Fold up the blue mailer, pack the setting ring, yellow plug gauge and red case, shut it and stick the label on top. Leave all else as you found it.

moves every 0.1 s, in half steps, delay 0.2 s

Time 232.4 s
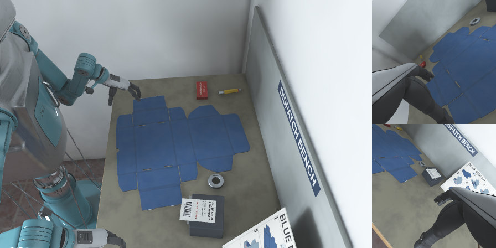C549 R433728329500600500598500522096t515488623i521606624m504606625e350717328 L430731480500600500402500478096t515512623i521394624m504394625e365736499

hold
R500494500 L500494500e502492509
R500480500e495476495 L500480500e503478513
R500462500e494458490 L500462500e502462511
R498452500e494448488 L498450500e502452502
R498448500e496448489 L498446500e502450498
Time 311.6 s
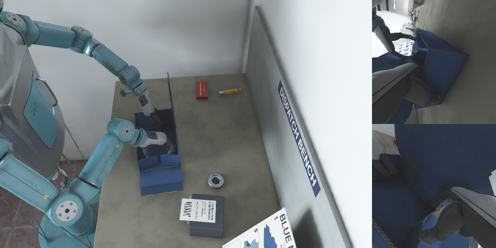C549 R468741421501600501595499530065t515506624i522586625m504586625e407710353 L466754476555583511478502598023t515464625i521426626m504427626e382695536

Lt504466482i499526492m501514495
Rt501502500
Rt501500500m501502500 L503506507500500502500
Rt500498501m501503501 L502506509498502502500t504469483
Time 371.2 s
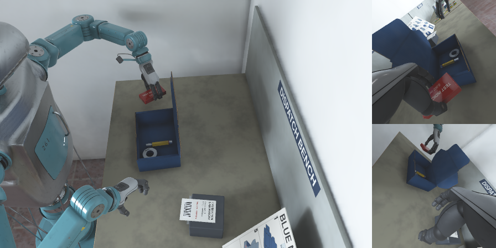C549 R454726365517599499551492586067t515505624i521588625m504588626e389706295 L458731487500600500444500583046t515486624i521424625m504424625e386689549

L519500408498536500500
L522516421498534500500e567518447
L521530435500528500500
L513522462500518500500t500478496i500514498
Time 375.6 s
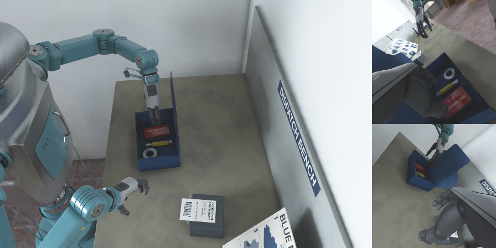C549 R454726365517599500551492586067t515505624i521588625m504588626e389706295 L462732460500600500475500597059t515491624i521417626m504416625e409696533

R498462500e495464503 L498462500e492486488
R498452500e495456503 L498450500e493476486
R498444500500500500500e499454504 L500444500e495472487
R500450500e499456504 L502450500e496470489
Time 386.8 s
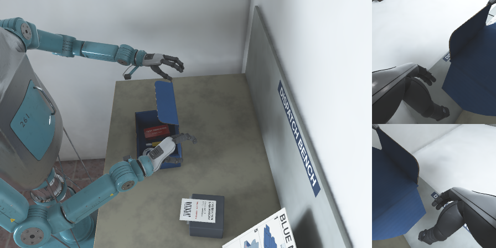C549 R494711402571562534549422539068t515505624i521588626m504589625e388713340 L483711497576562483443577527069t515495624i521411625m505411625e364700533

hold
R500502500
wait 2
R513502505 L515500495
R526502510 L529502490498502500500
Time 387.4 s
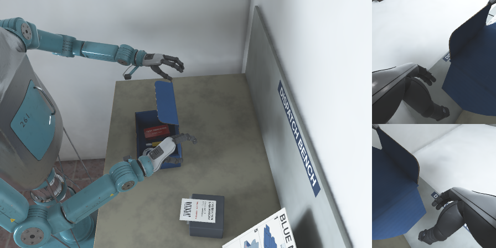C549 R494711402571562534549422539068t515505624i521588626m504589625e388713340 L483711497577562484443577527069t515495624i521411625m505411625e364700533

R523502515 L525502487
R508500518500500502500 L512502484
R494498519499500504500 L500500482499500504500
R490498518500500508500 L494498480498500508500
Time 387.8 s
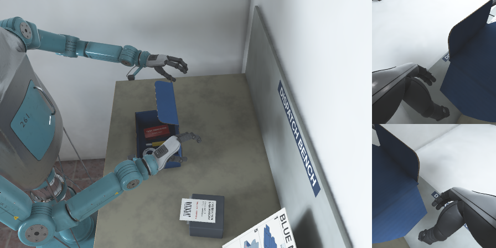C549 R498712404570562535549422539068t515505624i521588626m504589625e391711341 L487712495577562482443578526069t515495624i521411625m505411625e368700532

R488500518499500512500e494512527 L492498480499500512500
R484498517498500518500 L490498479498500518500
R480496518497500524500e504502519 L486496478497500524500
R479494522497500530500e516490510 L483494474495500530500
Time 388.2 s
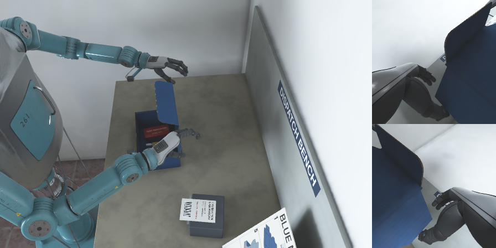C549 R496712408567566534554425539069t514505624i521588626m504589625e391713346 L486712491573566482439575526069t514495624i521411625m505411625e369701531

R478492526496500534500t507502501e527482506 L485492468494500536500t506497501
R476490532497500538500t511504501e536478506 L486490462492500537500t510496501
R475490539498500536500t514507502e539474509 L485490456492500535500t513495502
R476490542496500534500t512507501e541470511 L487490456494498534500t510494501
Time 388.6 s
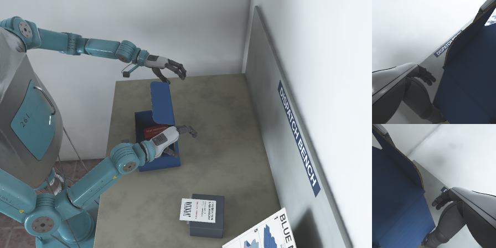C549 R492711410552579531567439542074t505500623i521588626m504589625e394711348 L483711487558579481425561525072t506499623i521411625m505411625e372697534

R480492545497500530500t508506500e542466514 L492490453495498530500t507495501
R486494544498502526500e540468515 L498494452496500526500
R493496529e526478512 L501496469
R497498512499500506500t503502500e509492504 L501498488
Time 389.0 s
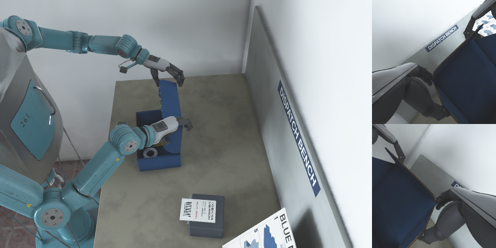C549 R486710419531590530580459543068t518505624i521588626m504589625e402705350 L479710478537590478412542523069t517495625i521411625m505411625e380695531

Rt501502500 Lt502498500
Rt501501501
Rt498505500i500498500m500497500 Lt499498499i500504500m499503500
R504498499t497507500i500492500m500492500 L502498502500498502500t498493499i500510500m499508500
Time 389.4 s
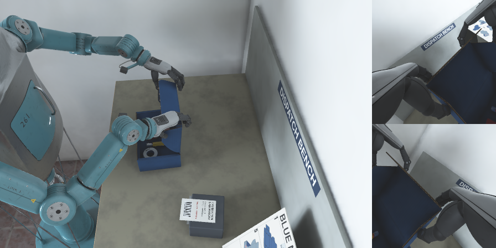C549 R485710423525593529583464543067t519507624i521588626m504589625e405702351 L479710474532592477410537523068t518494625i521411625m505411625e384696529

Rt497510500i500489500m500488500e506492491 L501498504t498489500i500512500m500512500
R497502497500500498500t499506500i500497500m500499500 L495500503500500498500t499496500i500503500m500501500
R485506495501500496500t502519498i500491499m500498499 L484506500501500496500t501490500i500504500m501500500
R473510494502500492500t503532493i499483497m500494498 L471510500501500494500t502484498i499508499m500501499
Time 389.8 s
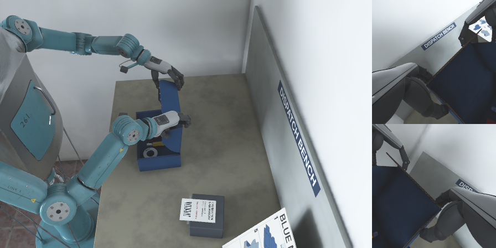C549 R486710423525593529583464544056t515511624i521582626m504581625e406702351 L479710474531592477409536522056t515490624i521419625m504418625e384695529

R462516494502500490500t504534491i499480497m500491498 L462518497500500492500t502478497i499514499m500507499
R447532490502500490500t504527490i500479495m500488498 L448530496500500490500t502480496i500513498m500509499
R435546489502500490500t503512497i500485497m500489499 L436544494501498488500i500510498m500509499
R440552493502500484500t501499501i500492498m500493500 L440550493502498482500t502494499i500506499m500506500
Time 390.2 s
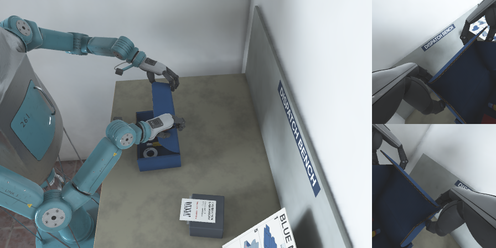C549 R481711421529591530581460543023t514536621i520571624m504575624e401705347 L474712475535591478411540523038t514477623i520427625m504421624e378697531

R451556497503500478500t501493504i500496500m500498501 L453550491503500476500t502500501i500503500
R464560498502500472500t501491504i500500501m500502502 L464554494504500472500t502502502i500501501
R470560497503500468500t502494503i500500501m500501501 L470556497505500468500t502502502m500500501
R475556494504500466500m500500501 L473556500504500464500t502506501i500496501m500497501
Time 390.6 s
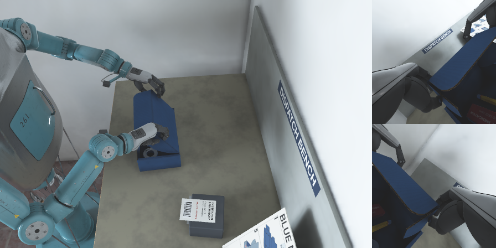C549 R469720419540586531575449542011t514539620i521564623m504566623e386714342 L463720474547586479417551523022t514469622i521434624m504430624e362703531

R477552491504500466500t502498501 L477552503504500466500t502508501i500492501m500495501
R487536493503500478500t502498501i500500501 L485536503503500478500t502508500
R496518499500500492500t502497501 Lt501507500m500498500
Ri500499500 Lt500505500i500497500m500498500
